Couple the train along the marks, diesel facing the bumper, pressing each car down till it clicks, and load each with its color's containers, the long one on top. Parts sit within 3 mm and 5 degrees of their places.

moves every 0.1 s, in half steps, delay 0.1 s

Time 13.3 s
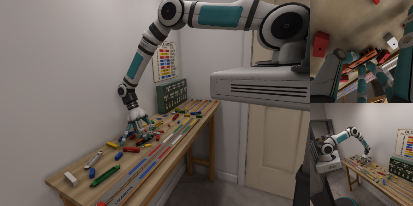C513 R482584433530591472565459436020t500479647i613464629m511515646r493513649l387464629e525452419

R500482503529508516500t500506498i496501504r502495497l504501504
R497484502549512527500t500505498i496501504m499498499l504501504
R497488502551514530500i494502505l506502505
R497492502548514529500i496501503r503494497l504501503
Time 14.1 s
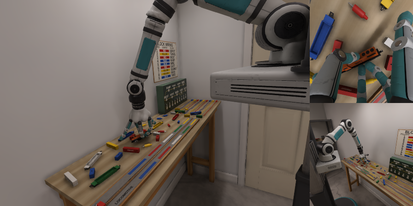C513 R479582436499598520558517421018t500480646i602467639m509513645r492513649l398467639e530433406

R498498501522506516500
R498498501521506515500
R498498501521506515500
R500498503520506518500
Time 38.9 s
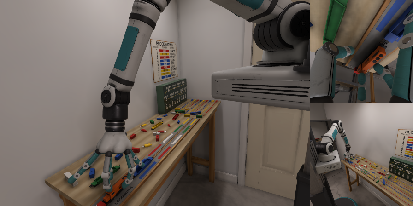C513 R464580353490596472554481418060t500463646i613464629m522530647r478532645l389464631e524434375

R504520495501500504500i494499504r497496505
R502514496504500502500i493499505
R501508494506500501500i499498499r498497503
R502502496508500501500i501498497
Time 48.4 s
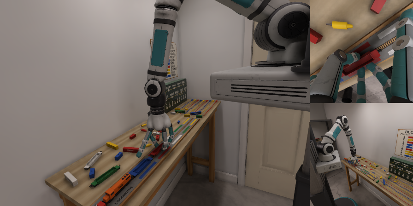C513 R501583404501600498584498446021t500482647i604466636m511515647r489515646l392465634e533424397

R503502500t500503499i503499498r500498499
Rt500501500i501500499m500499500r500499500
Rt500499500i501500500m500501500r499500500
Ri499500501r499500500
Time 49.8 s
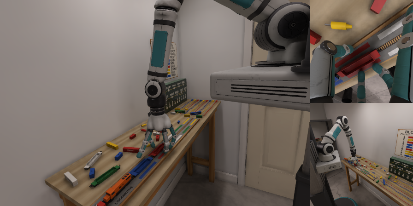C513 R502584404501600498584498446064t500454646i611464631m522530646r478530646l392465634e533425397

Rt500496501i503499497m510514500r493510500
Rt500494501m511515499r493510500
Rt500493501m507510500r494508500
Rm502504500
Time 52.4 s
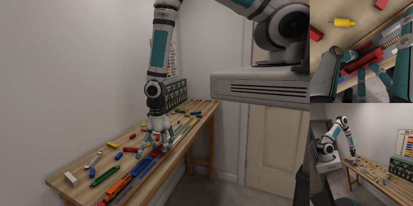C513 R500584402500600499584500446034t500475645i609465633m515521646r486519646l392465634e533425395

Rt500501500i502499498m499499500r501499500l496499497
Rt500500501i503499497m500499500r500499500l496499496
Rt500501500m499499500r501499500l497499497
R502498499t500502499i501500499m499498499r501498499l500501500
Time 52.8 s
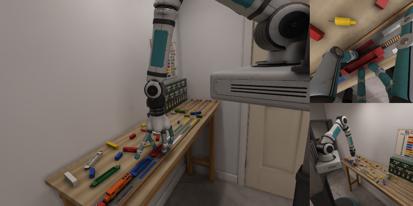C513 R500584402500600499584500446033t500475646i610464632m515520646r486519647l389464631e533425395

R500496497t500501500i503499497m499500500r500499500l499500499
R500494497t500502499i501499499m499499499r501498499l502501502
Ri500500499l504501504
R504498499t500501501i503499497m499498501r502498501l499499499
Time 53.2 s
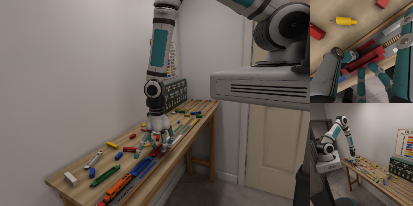C513 R500584402500600499584500446029t500477646i610464632m513519646r487517646l389464631e533424395

Rt500503501m498498501r502497501
Rm498497501r502497501
Rt500505500m497496500r504495500
Rt500505500m497495500r504495500
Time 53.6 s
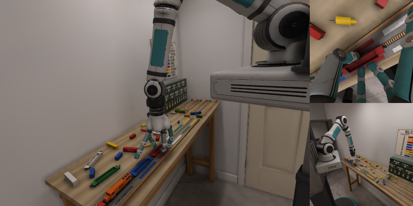C513 R500584402500600499584500446024t500480647i612463630m512517647r489515647l389464631e533424395

Rt500500499m497495500r501499499
Rt500499500m498497500
Rt500505498i499501501m498498498r503495497l499500499
Ri496501504m499499498l501500501
Rt500506498i494502505r502496499l502501501
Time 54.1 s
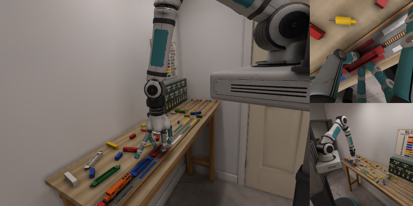C513 R500584402500600499584500446019t500480647i612464630m509514647r491513647l390464632e533424395

Rm500498499l502501501
Rt500504498i497501502l501501501
Ri497501502l504501503
hold
hold
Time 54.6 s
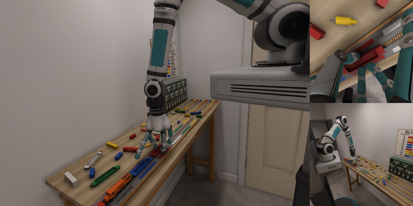C513 R500584402500600499584500446019t500481647i606466635m510514647r491514647l392465634e533424395

R503496500
R503494500
R503492500i499500501m500497499r500495499
R503490500
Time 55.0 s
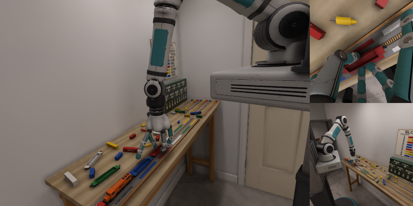C513 R500583402500600499584500446020t500481647i604466636m510514647r491514648l396466636e533424395

R502490499
R502490499
hold
hold
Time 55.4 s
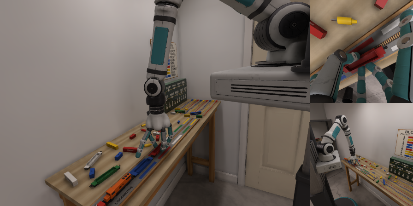C513 R500582402500600499584500446019t500481647i604466637m510514647r491513648l396466636e534423395

hold
hold
R503498500494498502500
R503500500492496503500
R503502500
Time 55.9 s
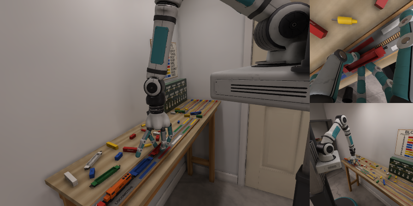C513 R500581402500600498585499447019t500481647i604466637m510514647r490513648l396466636e534423395

R502504499
R502504499
R502504499
R503502500
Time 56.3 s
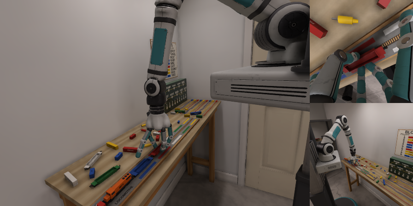C513 R500583401499600496585499448019t500481647i604466637m510514647r490513648l396466636e534424396

R503502500t500504498m500498499r501497498
Rt500501500m500499500r500499500
Rt500499500m500501500r499500500
Rm501501500r499501500
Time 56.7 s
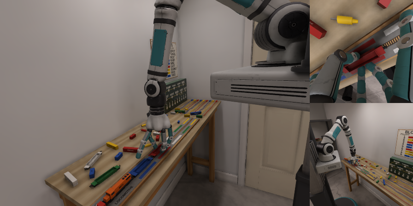C513 R500583402499600496585499448020t500480647i604466637m510514647r491513648l396466636e533424396

Rt500499500
Rt500499500m501501500r499501500
Rt500497500m502503500r498503500
Rt500494499i503499498m504505500r495506499l497499498
Rt500492499i506498495m506507500r494508499l495498496
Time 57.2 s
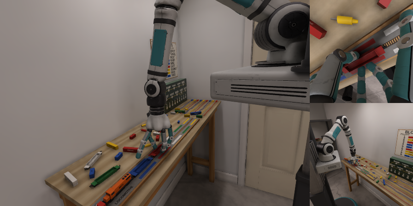C513 R500583402499600496585499448024t500478648i604466637m511516647r489515648l396466636e533424396

Rt500490499i507498494m507509500r493509499l494498495
Rt500490500i506498495m507510500r493510500l495499495
Rt500489500m507510500r493510500l496499497
Rt500489500i502499498m507510500r493510500
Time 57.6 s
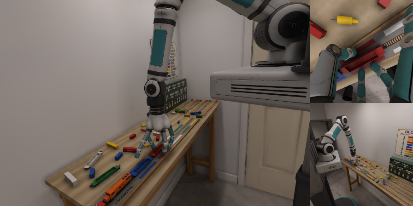C513 R500583402499600496585499448046t500467647i610464631m518525647r482524647l390464632e533424396

Rt500489500m507510500r493510500l498500499
Rt500489500m507510500r493510500
Rt500489500i503499497m507510500r493510500
Rt500489500m507510500r493509500
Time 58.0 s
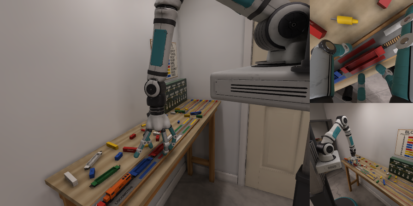C513 R500583402499600496585499448074t500454647i610464632m526536647r474536647l387464629e533424396

Rm505507500r495507500
Rt500496500
Rt500499500i502500498
hold
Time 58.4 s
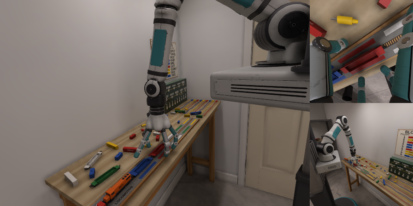C513 R500583402499600496585499448096t500444647i612463630m533545647r468545647l387464629e533424396

hold
hold
R505482496500498500500i503499497
R508470494500496500500
R506474495
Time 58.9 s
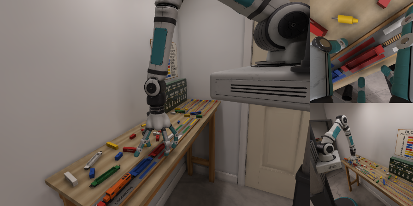C513 R500581401499600496586499448096t500444647i611464631m533545647r467545647l387464629e534423396

hold
Ri502499498
hold
hold
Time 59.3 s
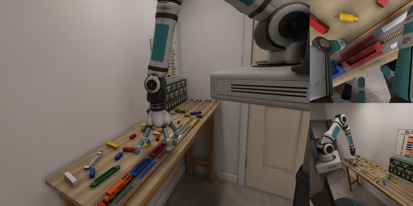C513 R501579401499600496586499449096t500444647i613463629m533545647r467545647l387464629e536421395

Ri500500499
R502498499
R498492494500504500500
R489486485500510500500i503499497
R471486469497522500500i504499496
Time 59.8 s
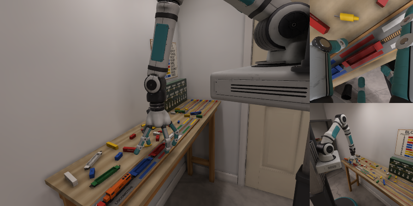C513 R500578400499600496585499447096t500444647i609464632m533545647r467545647l387464629e536420394

R454492454496534498500i504499496
R440498440495544496500
R435500434495548496500i504499496
R438504438495546496500i504499496
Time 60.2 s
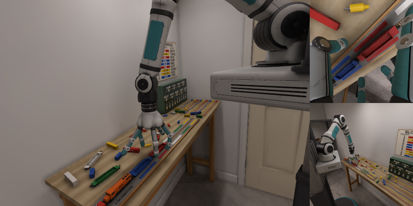C513 R491577391500600494571496430096t500444647i610464632m533545647r467545647l387464629e534422389

R448510449493540497500
R468516466496526498500
R487518485497512500500
R498510497
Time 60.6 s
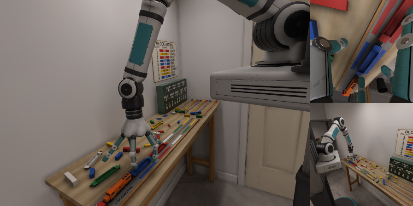C513 R480580380501600491548492413096t500444647i611464631m533545647r467545647l387464629e528428384

R502502499
hold
hold
R502504499
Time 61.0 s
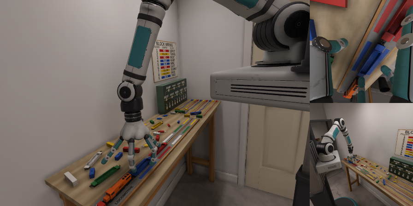C513 R479581380500600490548491413096t500444647i611464631m533545647r467545647l387464629e528429384

R502508496
R503510498498500501500
R502508499497500502500
R503506500495502504500
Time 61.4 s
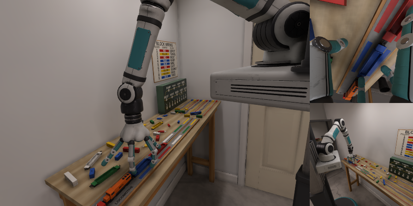C513 R479583379500599489548491413097t500444647i611464631m533545647r467546647l387464629e527430384

R503506500495502504500r499500500
R503504500498502504500
R504504499498502504500i502499498
R504506499r498499500
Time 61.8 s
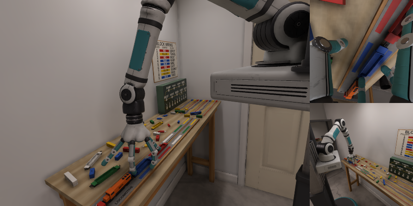C513 R479584379497599486547489413097t500444647i611464631m533545647r468546646l387464629e527430385

R506508501497500502500i502499498
R506512501i503499497r497499500
R506516501495500504500i501499498
R506518501i502499498r497499501
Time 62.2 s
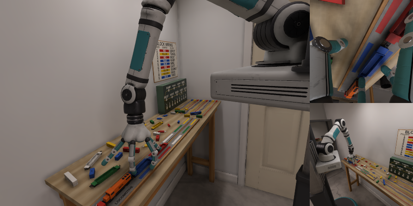C513 R479584379496599485547488413097t500444647i614463628m533545647r468546646l387464629e526431386

R506518501i499500500
R506518501496502505500i498500501r496499502
Ri497500502
R506518501498500504500i499499500r495498502
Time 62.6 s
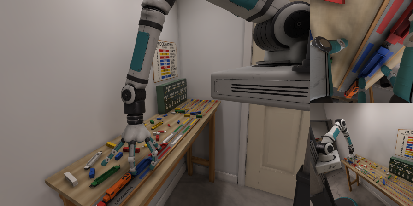C513 R479585379496598483547487413097t500444647i615463626m533546647r468546645l387464629e526431386

Ri500499500
hold
Rr496497502
R504512499500502503500i499499501
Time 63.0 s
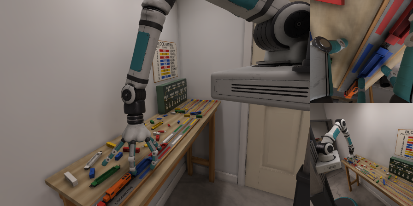C513 R479585379497598483548487413097t500444647i615463627m533546647r467546646l387464629e526431386

R504508499502502503500
R503504498506502501500i498500502
R503500498509502499500i496501504r496498502
R500494497509500499500
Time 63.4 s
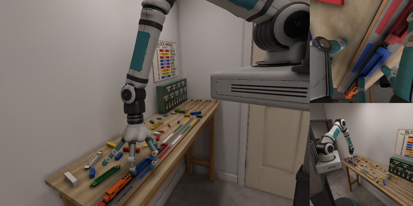C513 R479584379498599484547487413097t500444647i613462628m533546647r467546646l387464629e526431386

R502486499509502499500
R498478501506506498500i501500499
R494472505503512498500t500502500i502500498m499499500r502500500
R477478509505534496500t500505500i503500498m497496500r506498499
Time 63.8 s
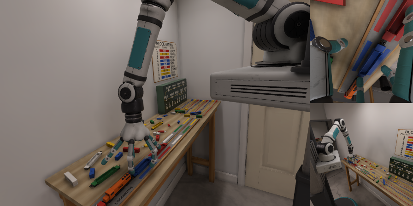C513 R479581379499599489545491411098t500444647i610463631m533546647r463544648l387464629e528428384

R459486515505558494500t500509500m495493500r508495499
R445492520507576493500t500511500m494491500r508493499
R438494523507584493500t500511500m493490500r507491499
R435496522506586495500t500511500m493490500r507491500
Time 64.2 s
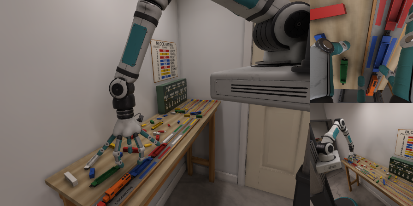C513 R471578382500600493509493401083t500452647i613463629m529540647r470540647l387464629e527430384

R436498524508588497500t500511500m493490500r507490500
R434498525508588497500t500511500m493490500r507490500
R433496524506588498500t500511500m493490500r508490500
R435498522507588500500t500511500m493490500r508490500
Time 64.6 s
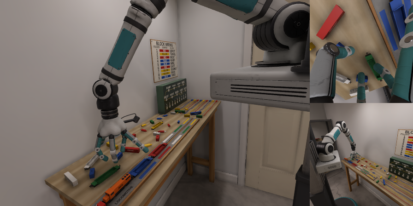C513 R454578388501600498441499419052t500467647i613463629m520527647r479528647l387464629e521440385

R435500522508588501500t500506500m496495500r504495500
R436500521508586501500t500504499m497496499r503495499
R438500523508586501500t500505498i499500501m497496498r503496498l501500500
R444504521508582504500t500501500i499500500m499499500r502498500l500499500
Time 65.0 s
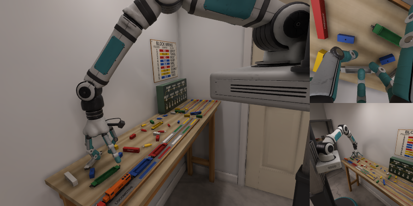C513 R440578393502600503405503470034t500475646i613463629m515520647r485521647l387464629e516451386

R451508518506572505500r501499500
R467512512505548504500i500500499
R482514506502524503500i504499496
R496508501501510502500i504499496
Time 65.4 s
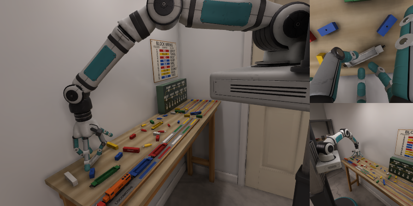C513 R430581397502600507401501514032t500476647i609464633m514520647r486519647l387463629e513461386

hold
Ri504499496
Ri504499496
R503500500
R504508499
